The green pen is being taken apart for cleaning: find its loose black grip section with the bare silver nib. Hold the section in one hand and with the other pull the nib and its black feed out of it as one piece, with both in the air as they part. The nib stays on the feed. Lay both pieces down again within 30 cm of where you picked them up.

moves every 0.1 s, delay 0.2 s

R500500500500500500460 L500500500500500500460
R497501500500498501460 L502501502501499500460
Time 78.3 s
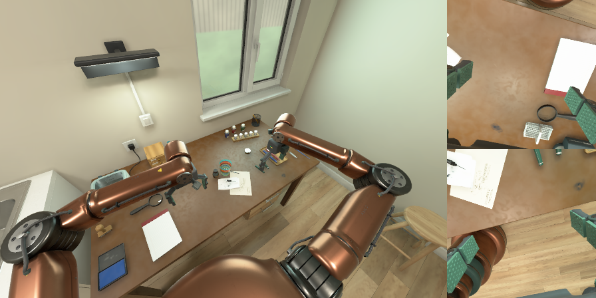C544 R568661383500600500585500553138e629606317 L464657334500600500416500446138e396603277

R493504501501496502460 L505504506501498499460
R486510502503491504460 L511510514503496497460
R478516505504485506460 L517516523505494496460
R468524507506478509460 L524522532507491495460
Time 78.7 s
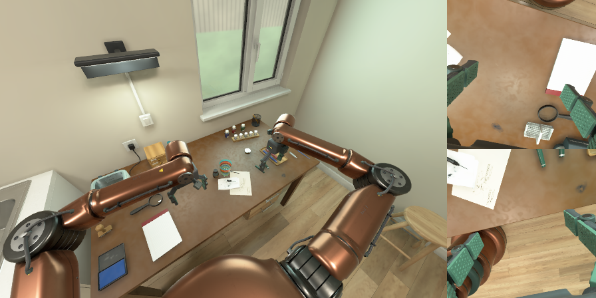C544 R566663383498600501582501557117e629606318 L465658336501600501417502444118e397604278

R460528510508473511460 L530527540509488494460
R454533510509470513460 L534530545510487492460
R451534511509468514460 L535532547511487492460
R450535510509468514460 L534532546511488492460
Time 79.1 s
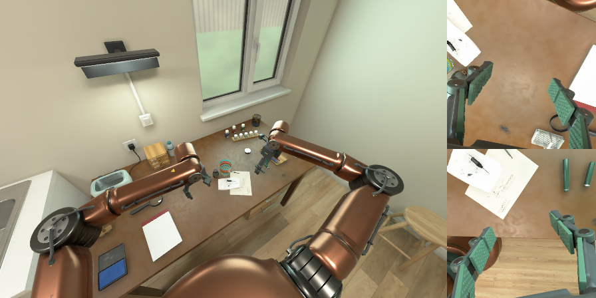C544 R555671386487599506564504577085e628610319 L474666348506599509424511436087e402609282

R451535510509469514460 L533533544510488493460
R454536509508474512468 L531534541509490494460e529523512
R457536509506479510500 L528535538507493496460
R461535508504486507500 L525537534505496497460
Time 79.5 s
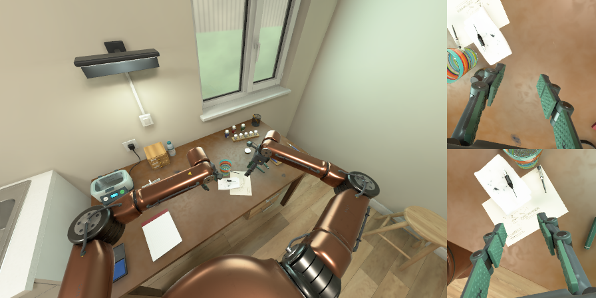C544 R536685390467594506525503597044e624631325 L487680366513596523438526426046e415621288

R464534506503492504500 L522538531503498499463
R469532505502496502500 L520536526
R474528504 L517532522
R482521503 L513525517
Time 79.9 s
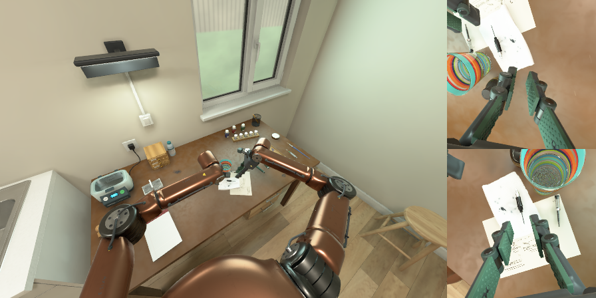C544 R523698392460592504511500599030e616644330 L496693377514595526441529425010e429628292

R487514501 L509517512
R493507501 L505509507
R496503500
hold
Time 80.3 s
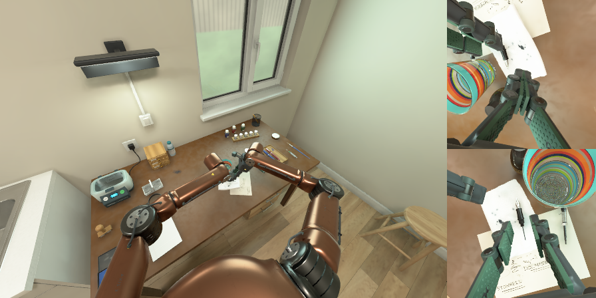C544 R517704393460592504511500599030e611649332 L500701383514595527441530425000e437632293

hold
hold
hold
R500500499500501500488 L500501500
R498503499 L500505500
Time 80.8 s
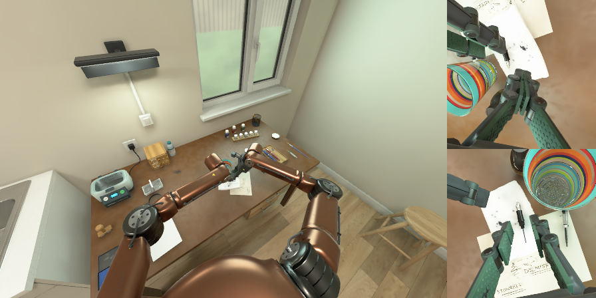C544 R517705393460591505511500599030e611650332 L500701383514595527441530425000e437632293

R496507498500502500500 L500509499
R493513498 L500513499
R492517499 L500514499
R491520500 L500514500
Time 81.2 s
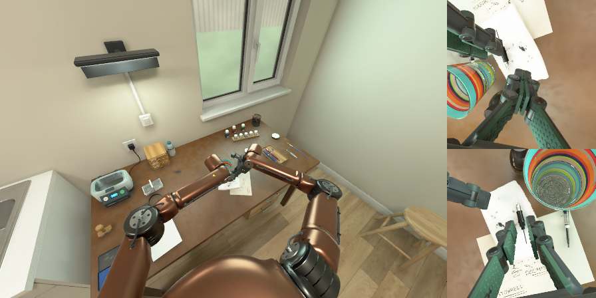C544 R516707393460591505513500599018e611651332 L500704383514595527441530425000e438634292

R491519501500500500490 L500514500e502504499
R493513501 L499517500
R497506500 L500520499
L500520499
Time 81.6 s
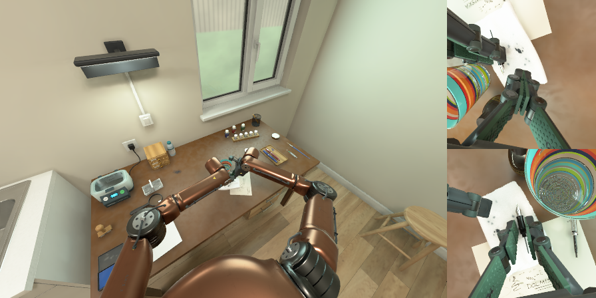C544 R513713394460591505513500599010e608655332 L500709383514595527441530425000e439636292

L500517500
L500511500
R501504499 L500506501
R505503499
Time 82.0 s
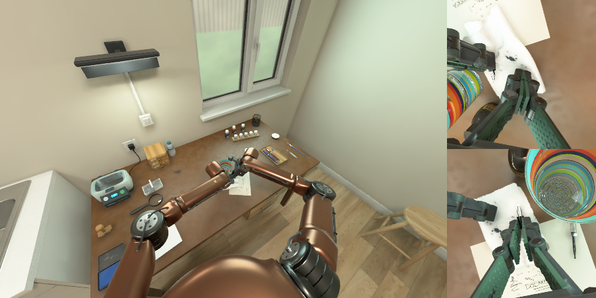C544 R513713394460591506513500599006e608655333 L500715383514595528441530425000e441639292

R510504498
R515504498 L499505500
R518504497
R519499498
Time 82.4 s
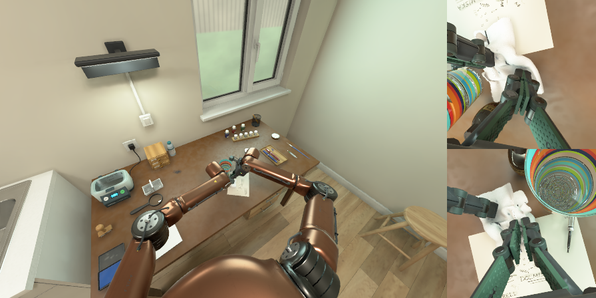C544 R516713393460591505513500599006e610655331 L500715383514595528441531425000e441639292

R519496497
R516488498
R511479498
R507466500
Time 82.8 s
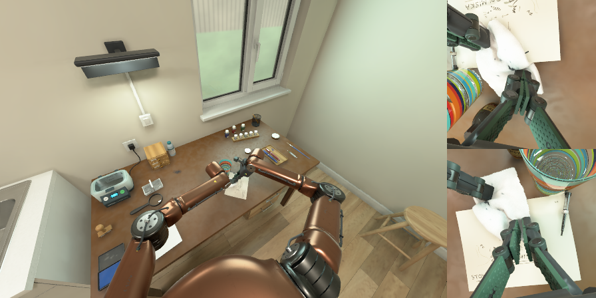C544 R522712392460591505513500599007e615651328 L500715383514595528441531425000e440639292

R503459499
R501459500
R500467500
R500481500
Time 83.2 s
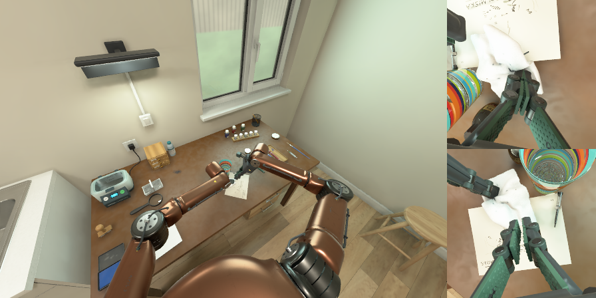C544 R524699392460591506513500599007e618644329 L500715383514595528441531425000e440639292

hold
hold
hold
hold
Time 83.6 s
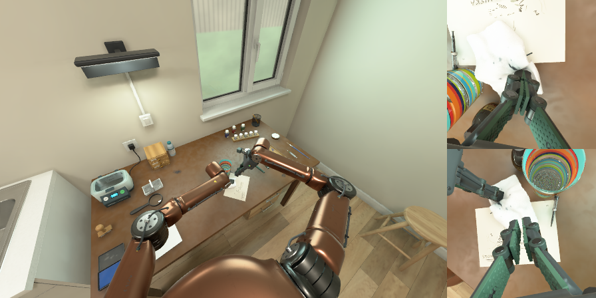C544 R524694392460591505513500599007e618641329 L500715383514595528441531425000e440639292

hold
hold
hold
hold
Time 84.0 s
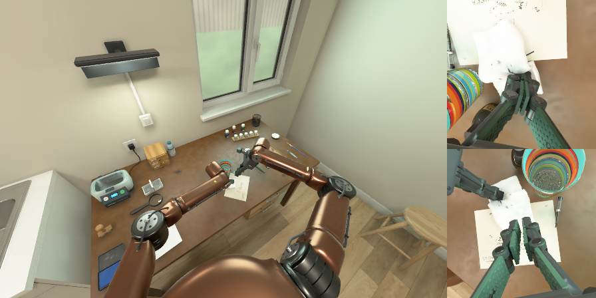C544 R524694392460591505513500599007e618641329 L500715383514595528441531425000e440639292

hold
hold
hold
hold
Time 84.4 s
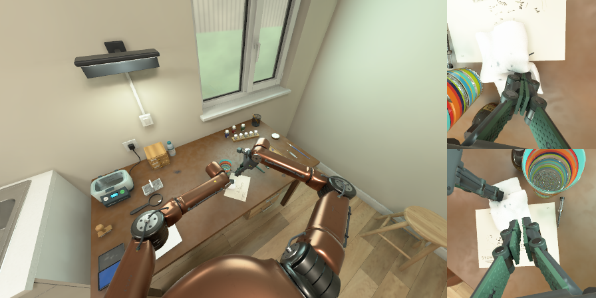C544 R524694392460591505513500599007e618641329 L500715383514595528441531425000e440639292

hold
hold
hold
hold
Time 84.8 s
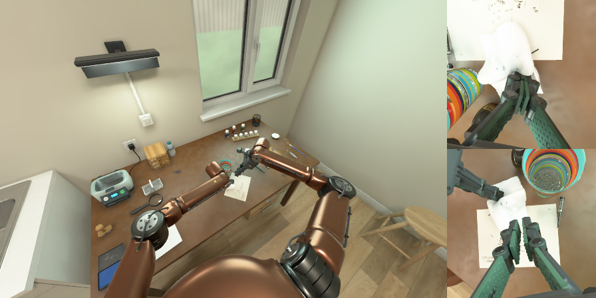C544 R524694392460591505513500599007e618641329 L500715383514595528441531425000e440639292

hold
hold
hold
hold
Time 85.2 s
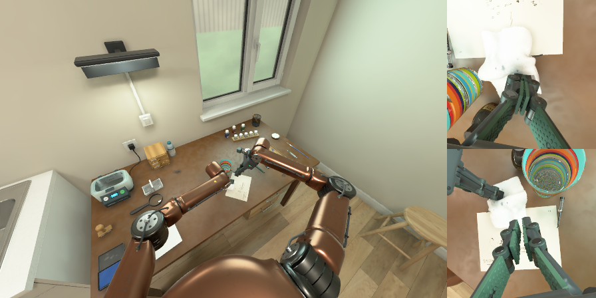C544 R524694392460591505513500599007e618641329 L500715383514595528441531425000e440639292

hold
hold
hold
hold
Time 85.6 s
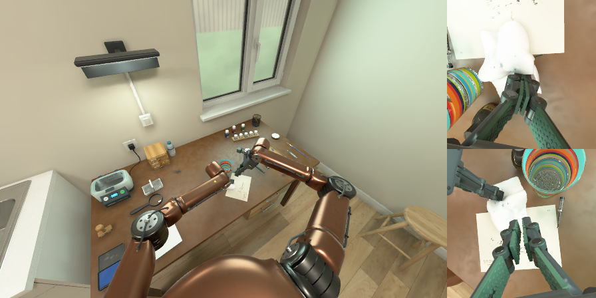C544 R524694392460591505513500599007e618641329 L500715383514595528441531425000e440639292

hold
hold
hold
hold
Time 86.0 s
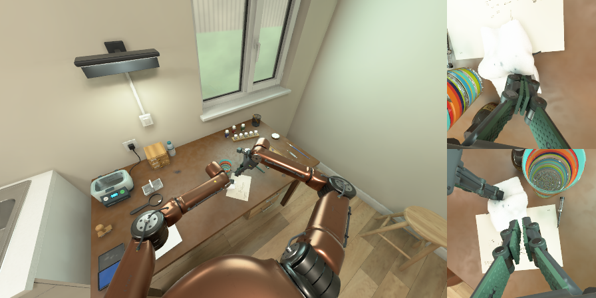C544 R524694392460591505513500599007e618641329 L500715383514595528441531425000e440639292

hold
hold
hold
hold
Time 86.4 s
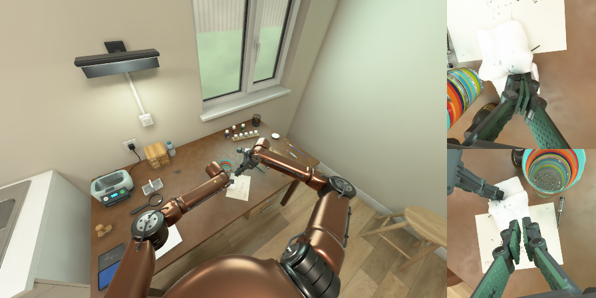C544 R524694392460591505513500599007e618641329 L500715383514595528441531425000e440639292

hold
hold
hold
hold
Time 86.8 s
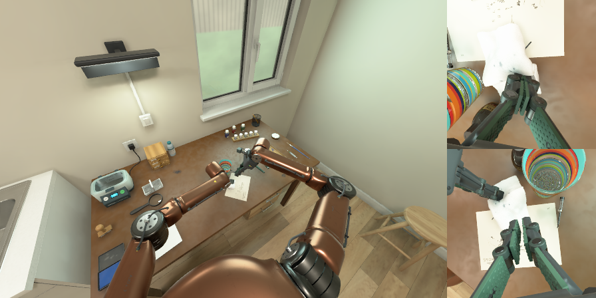C544 R524694392460591505513500599007e618641329 L500715383514595528441531425000e440639292

hold
hold
hold
hold
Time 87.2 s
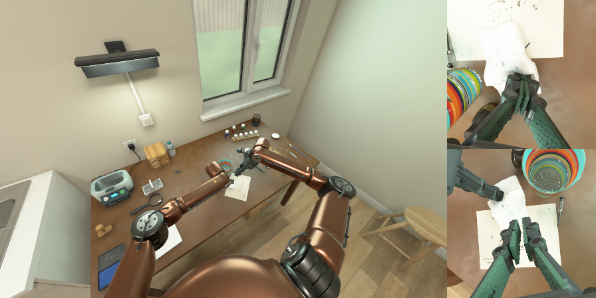C544 R524694392460591505513500599007e618641329 L500715383514595528441531425000e440639292

hold
hold
hold
hold
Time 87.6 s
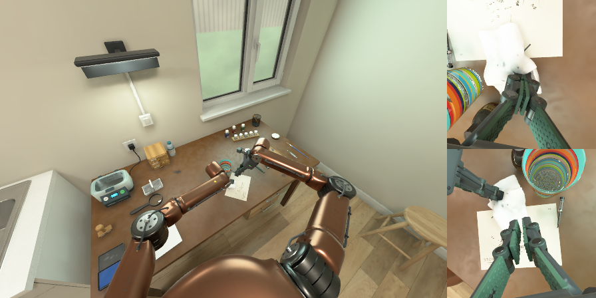C544 R524694392460591505513500599007e618641329 L500715383514595528441531425000e440639292

hold
hold
hold
hold
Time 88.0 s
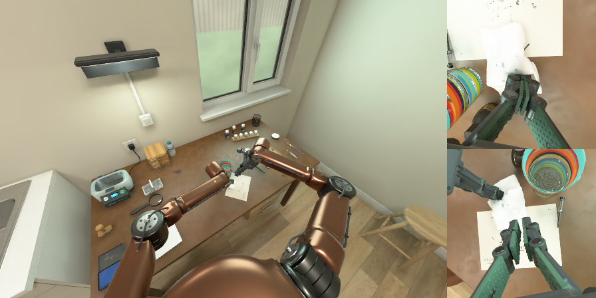C544 R524694392460591505513500599007e618641329 L500715383514595528441531425000e440639292

hold
hold
hold
hold
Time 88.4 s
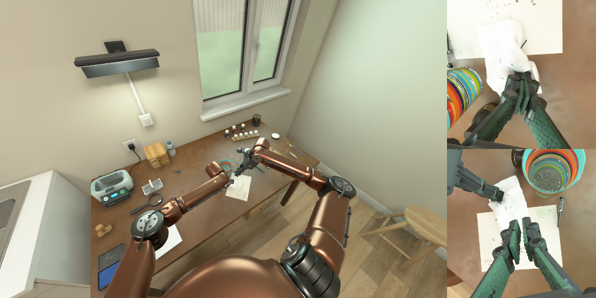C544 R524694392460591505513500599007e618641329 L500715383514595528441531425000e440639292

hold
hold
hold
hold
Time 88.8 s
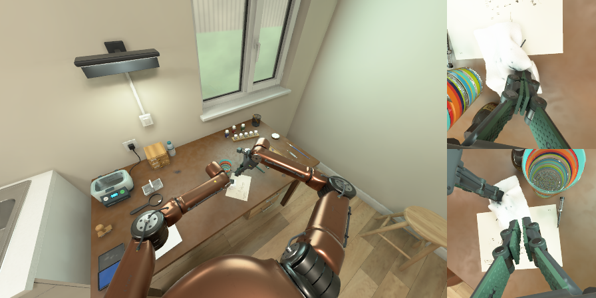C544 R524694392460591505513500599007e618641329 L500715383514595528441531425000e440639292

hold
hold
hold
hold
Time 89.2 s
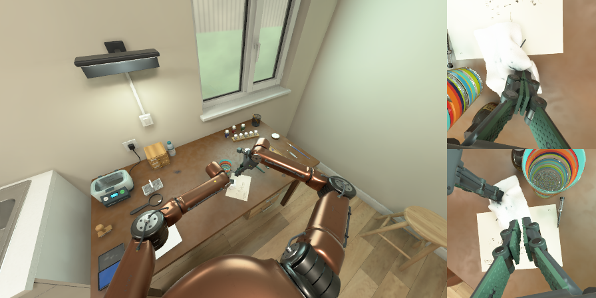C544 R524694392460591505513500599007e618641329 L500715383514595528441531425000e440639292

hold
hold
hold
hold
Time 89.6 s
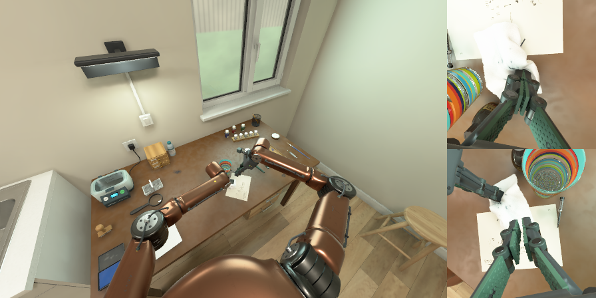C544 R524694392460591505513500599007e618641329 L500715383514595528441531425000e440639292

hold
hold
hold
hold
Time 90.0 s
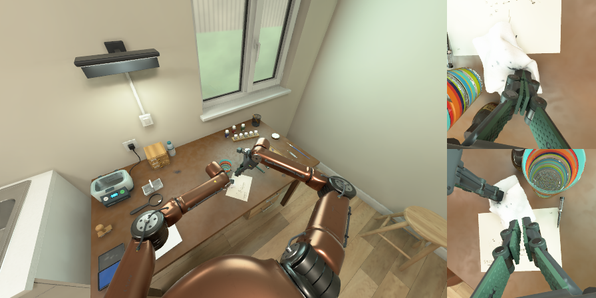C544 R524694392460591505513500599007e618641329 L500715383514595528441531425000e440639292

hold
hold
hold
hold
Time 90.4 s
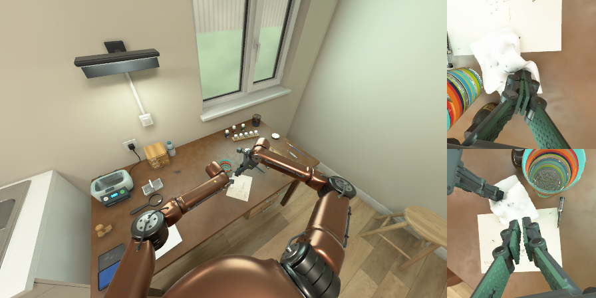C544 R524694392460591505513500599007e618641329 L500715383514595528441531425000e440639292

hold
hold
hold
hold
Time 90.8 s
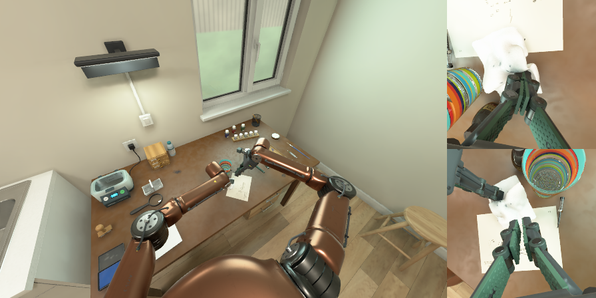C544 R524694392460591505513500599007e618641329 L500715383514595528441531425000e440639292

hold
hold
hold
hold
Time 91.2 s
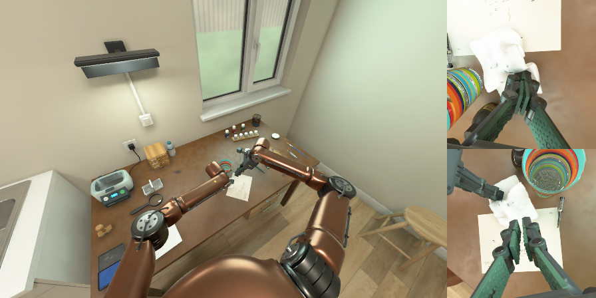C544 R524694392460591505513500599007e618641329 L500715383514595528441531425000e440639292

hold
hold
hold
hold
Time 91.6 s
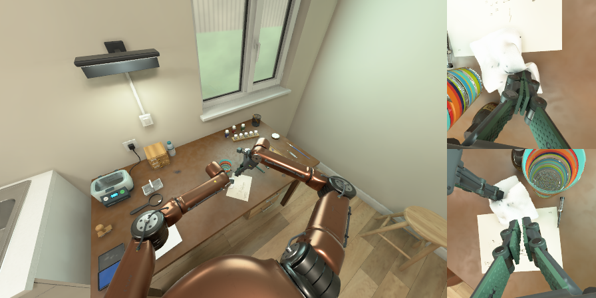C544 R524694392460591505513500599007e618641329 L500715383514595528441531425000e440639292

hold
hold
hold
hold
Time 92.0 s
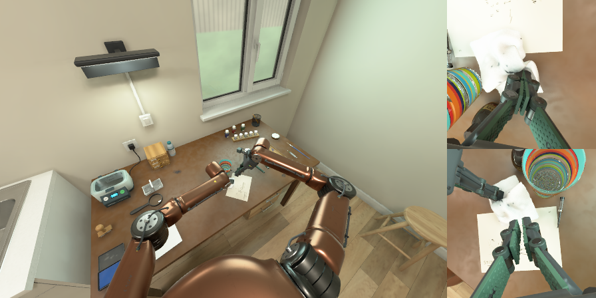C544 R524694392460591505513500599007e618641329 L500715383514595528441531425000e440639292

hold
hold
hold
hold
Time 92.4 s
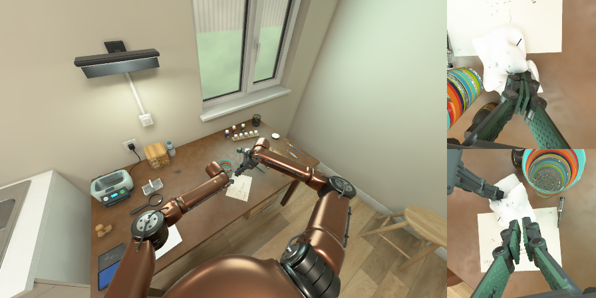C544 R524694392460591505513500599007e618641329 L500715383514595528441531425000e440639292

hold
hold
hold
hold
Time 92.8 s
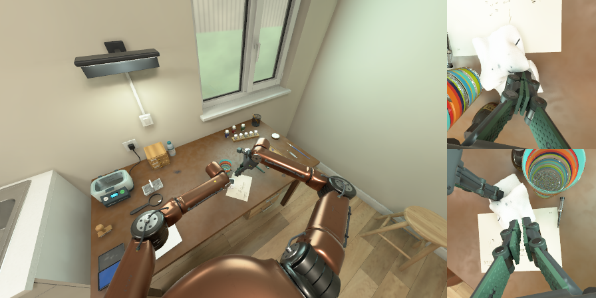C544 R524694392460591505513500599007e618641329 L500715383514595528441531425000e440639292

hold
hold
hold
hold
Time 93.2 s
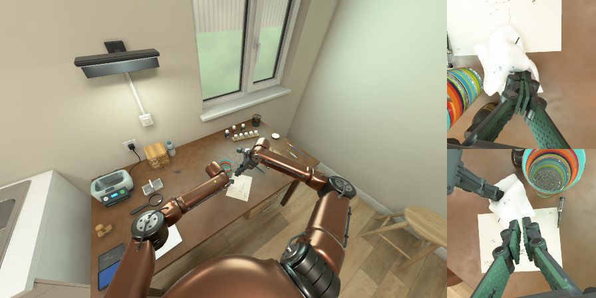C544 R524694392460591505513500599007e618641329 L500715383514595528441531425000e440639292

hold
hold
hold
hold
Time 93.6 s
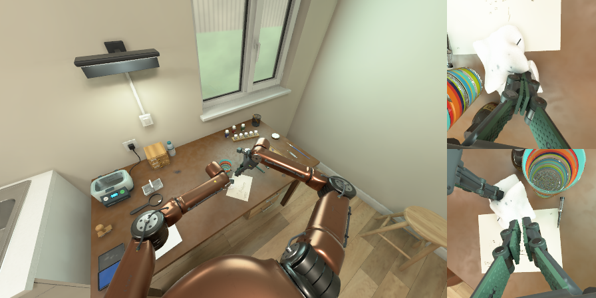C544 R524694392460591505513500599007e618641329 L500715383514595528441531425000e440639292

hold
hold
hold
hold
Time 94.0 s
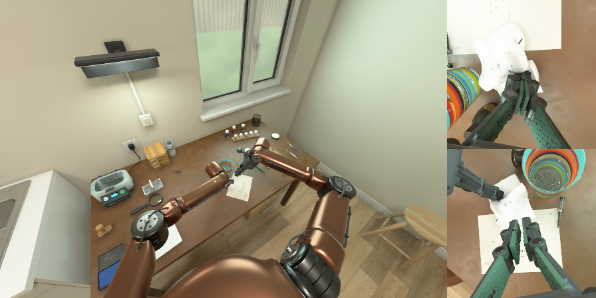C544 R524694392460591505513500599007e618641329 L500715383514595528441531425000e440639292

hold
hold
hold
hold
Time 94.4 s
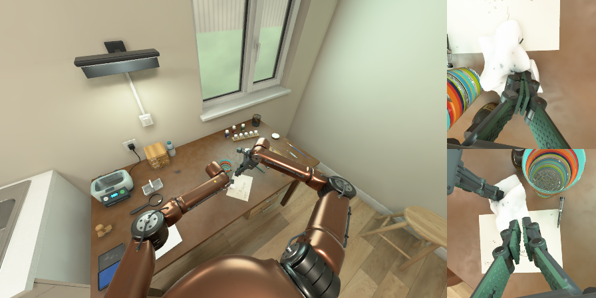C544 R524694392460591505513500599007e618641329 L500715383514595528441531425000e440639292

hold
hold
hold
hold
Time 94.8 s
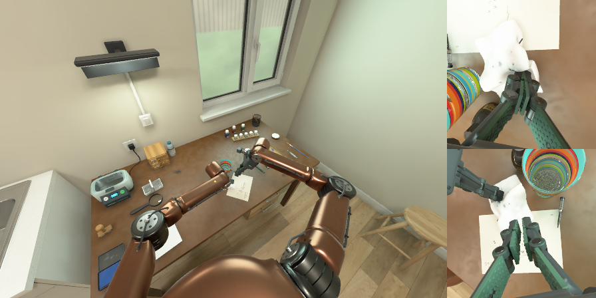C544 R524694392460591505513500599007e618641329 L500715383514595528441531425000e440639292

hold
hold
hold
hold
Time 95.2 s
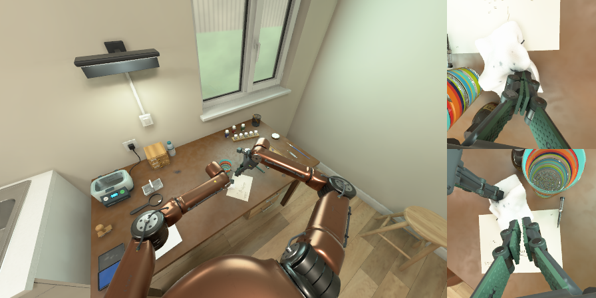C544 R524694392460591505513500599007e618641329 L500715383514595528441531425000e440639292

hold
hold
hold
hold
